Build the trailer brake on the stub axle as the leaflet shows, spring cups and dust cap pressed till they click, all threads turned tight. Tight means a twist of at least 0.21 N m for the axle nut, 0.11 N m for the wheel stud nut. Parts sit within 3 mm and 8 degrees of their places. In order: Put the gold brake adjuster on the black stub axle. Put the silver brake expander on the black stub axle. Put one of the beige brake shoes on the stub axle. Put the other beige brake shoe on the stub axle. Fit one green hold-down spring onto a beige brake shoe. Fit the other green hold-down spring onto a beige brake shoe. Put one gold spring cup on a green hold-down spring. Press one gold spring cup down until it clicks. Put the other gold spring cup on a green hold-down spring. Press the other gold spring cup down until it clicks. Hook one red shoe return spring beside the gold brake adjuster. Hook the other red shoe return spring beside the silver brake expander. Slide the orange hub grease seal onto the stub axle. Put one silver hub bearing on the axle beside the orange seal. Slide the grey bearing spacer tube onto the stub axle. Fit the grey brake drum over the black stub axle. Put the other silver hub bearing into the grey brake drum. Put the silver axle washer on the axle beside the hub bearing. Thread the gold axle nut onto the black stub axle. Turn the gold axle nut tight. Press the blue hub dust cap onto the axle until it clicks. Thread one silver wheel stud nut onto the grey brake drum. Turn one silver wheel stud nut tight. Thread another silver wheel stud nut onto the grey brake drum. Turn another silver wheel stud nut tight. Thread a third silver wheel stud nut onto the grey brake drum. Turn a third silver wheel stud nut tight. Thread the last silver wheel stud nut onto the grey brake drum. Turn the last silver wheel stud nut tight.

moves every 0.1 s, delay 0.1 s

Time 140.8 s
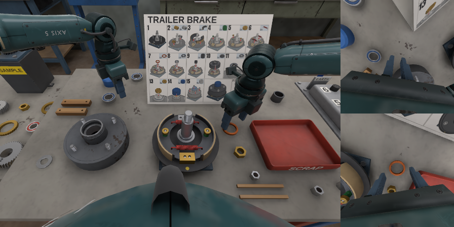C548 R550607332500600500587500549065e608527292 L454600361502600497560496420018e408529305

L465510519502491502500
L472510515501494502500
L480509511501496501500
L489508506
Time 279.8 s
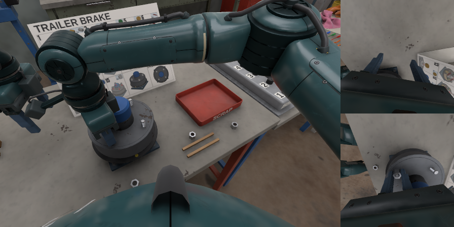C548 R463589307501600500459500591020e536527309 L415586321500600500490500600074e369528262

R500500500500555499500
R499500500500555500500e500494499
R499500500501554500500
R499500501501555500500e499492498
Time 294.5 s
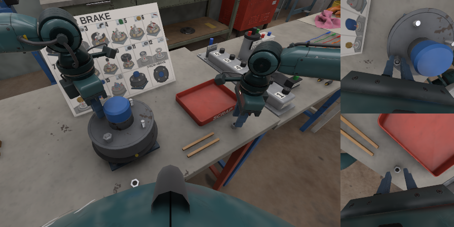C548 R554606334500600500511500599034e612536290 L450588327500600500547500412018e387525289

L501501500500557499500
L501501500499555499500
R500501500 L500501500499555499500e499504500
L500501499500556499500
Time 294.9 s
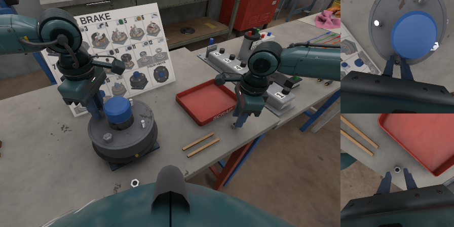C548 R554606334500600500511500599034e612536290 L450588327499600500474500404018e387526289

L500501499500556499500e500502500
L501501500500556500500
L501501500500556500500
L500501500500557499500e500503500
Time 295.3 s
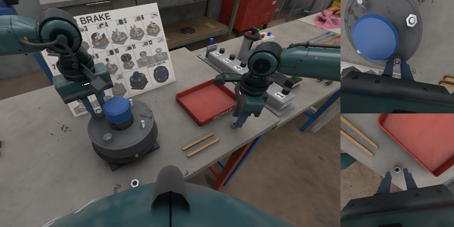C548 R554606334500600500511500599034e612536290 L450588327499600500410499456018e386527289

L500501499500557499500
L500501499500555500500
L500501499500555500500e500501500
L501501499500552500500
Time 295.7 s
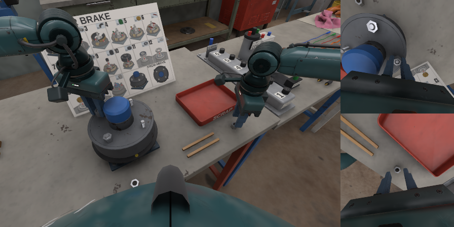C548 R554606334500600500511500599034e612536290 L450588327499600500413499549018e386528289

L500501499500532500500
L500501499500511500500
hold
hold
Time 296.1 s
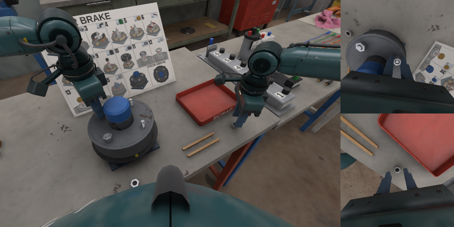C548 R554606334500600500511500599034e612536290 L450588327499600501438499579018e386529289

L500500500500500500500
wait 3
L500500499500487500510
L500501499500472500507
L500501499499460500500
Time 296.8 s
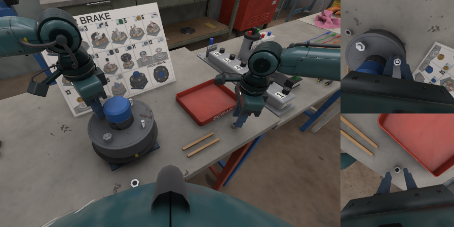C548 R554606334500600500511500599034e612536290 L450588327499600501432499574018e386529289

L500500500500450500500
L501500501500446500500e501495500
L500500500500446500500
L500500500500445500500
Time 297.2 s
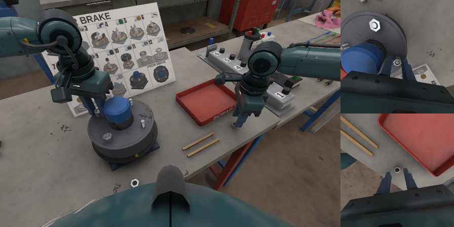C548 R554606334500600500511500599034e612536290 L450588327500600500401500512025e386528289

L500500500500445500500
L500500500500446500500e501496500
L500500500500445500500
L500500500500445500500
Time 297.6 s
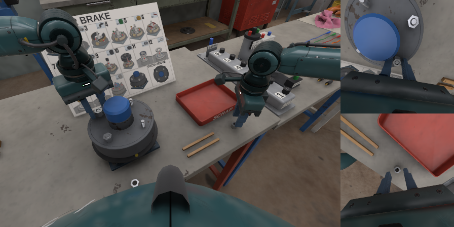C548 R554606334500600500511500599034e612536290 L450588327500600500424500435025e386527289

L500500500499446500500
L500500500499445500500e500495499
L500500500500446500500
L500500500500445500500
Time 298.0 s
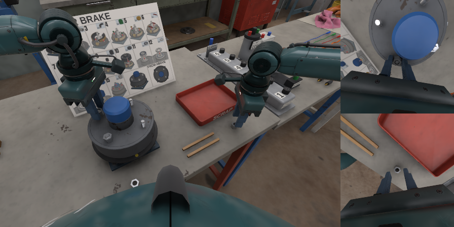C548 R554606334500600500511500599034e612536290 L450588327500600499498499400025e387526289

L500500500500446500500
L500500500500446501500e501495500
L500500500500446501500
L500500500500445500500
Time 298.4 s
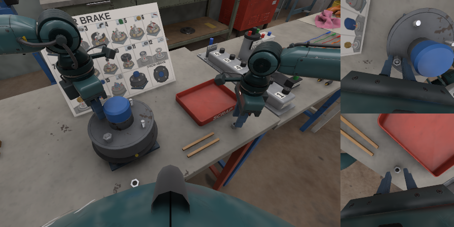C548 R554606334500600500511500599034e612536290 L450588327500600500572500431025e387525288

L500500500500445500500e500496499
L500500500500446500500
L500500500500446500500
L500500500499445500500e502495500
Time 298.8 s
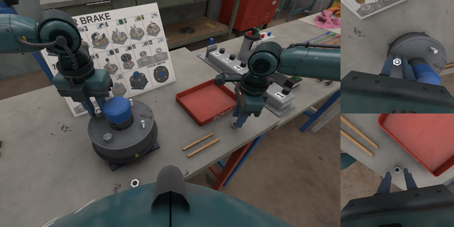C548 R554606334500600500511500599034e612536290 L450589327501600500600499507025e387523288

L500500500499445500500
L500500500500445500500
L500500500500450500500
L500500500500468500500
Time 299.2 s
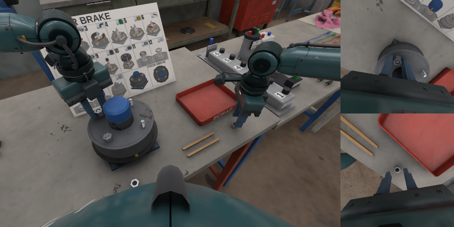C548 R554606334500600500511500599034e612536290 L450588327501600500561499579025e387521288

hold
hold
hold
L500500500500512500488
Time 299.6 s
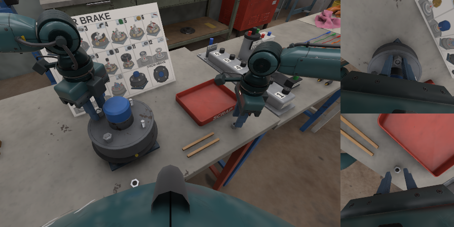C548 R554606334500600500511500599034e612536290 L450588327501600501537499593025e387521288

L500500500500527500500e502499501
L500500500500540500500
L500500500500550500500
L500500500500554500500
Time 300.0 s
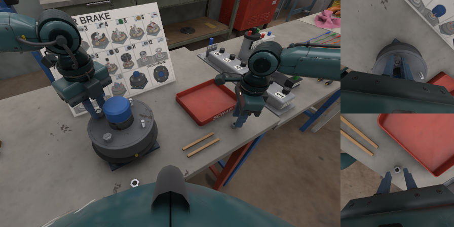C548 R554606334500600500511500599034e612536290 L450588327500600500568499573018e387521288

L500500500500555500500e499502500
L500500500500554500500
L500500500501555499500
L500500500500555499500e499503500
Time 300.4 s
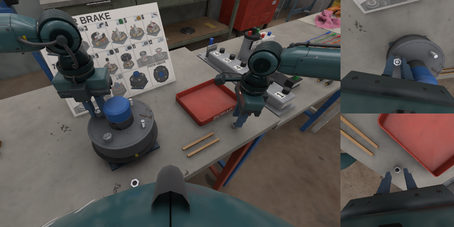C548 R554606334500600500511500599034e612536290 L450588327500600500600500500018e387523288

L501500500500555500500
L501500500500555499500
L501500500500555499500e499503500
L501500500500555499500
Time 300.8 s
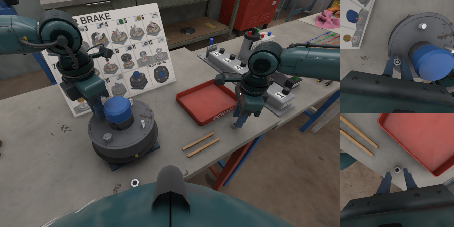C548 R554606334500600500511500599034e612536290 L450589327500600499567500426018e387525289

L501500500500555499500
L501500500500555499500e500502500
L501500500500554499500
L501500499500554499500
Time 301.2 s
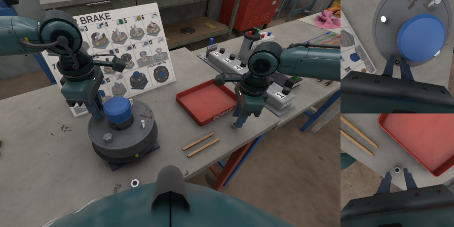C548 R554606334500600500511500599034e612536290 L450589327499600500489500401018e387526289

L501500499500555499500
L501500499499555499500e499502500
L501500499499554499500
L501500499500554500500
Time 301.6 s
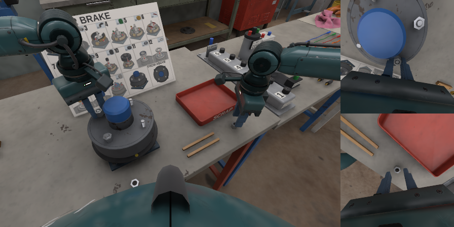C548 R554606334500600500511500599034e612536290 L450589327499600500414500449018e386528289

L501500499500556500500e500500500
L501500499500555499500
L500500499500554500500
L500500499500555500500
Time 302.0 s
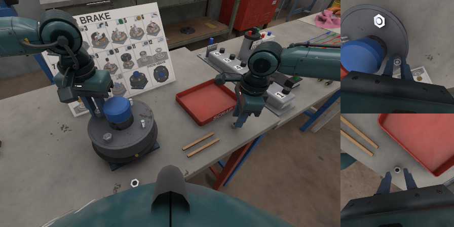C548 R554606334500600500511500599034e612536290 L450589327499600500402499520018e386528289

L500500499500551500500e500501500
L500500499500532500500
hold
hold
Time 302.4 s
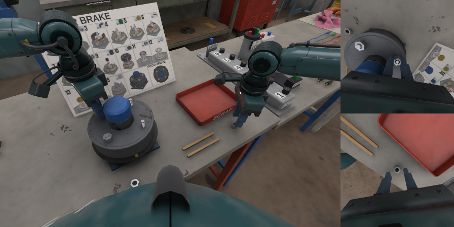C548 R554606334500600500511500599034e612536290 L450589327500600501437499578018e386529289

L500500499499500500500
hold
hold
L500500499500487500510
L500500499500473500507
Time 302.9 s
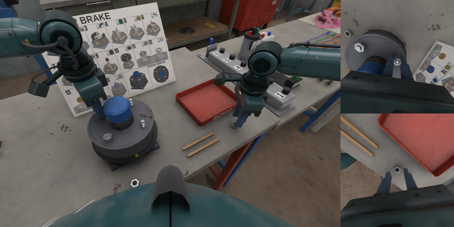C548 R554606334500600500511500599034e612536290 L450589327499600501436499577019e386529289

L500499500500460500500
L500499500499450500500e500498500
L500500500499445500500
L500500500500445500500e500495499
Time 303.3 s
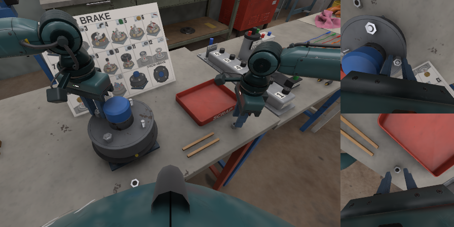C548 R554606334500600500511500599034e612536290 L450589327499600500403500523025e386529289

L500500500500446500500
L500500500500445500500
L500500501500445500500
L500500500500446500500e500495499
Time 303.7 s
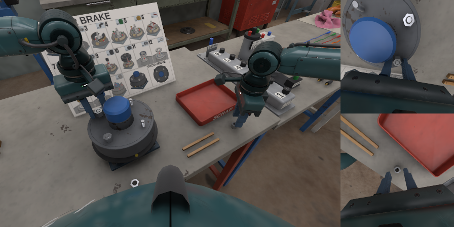C548 R554606334500600500511500599034e612536290 L450589327500600500424500435025e386527289

L500500500500446500500
L500500500500445500500
L500500500499445500500
L500500500499446500500
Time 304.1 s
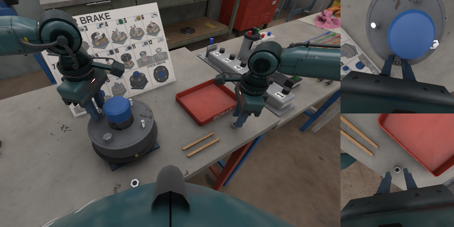C548 R554606334500600500511500599034e612536290 L450589327500600500487500401025e386526289

L500500500500446500500e499495498
L500500500500445500500
L500500500500446501500
L500501500499446501500
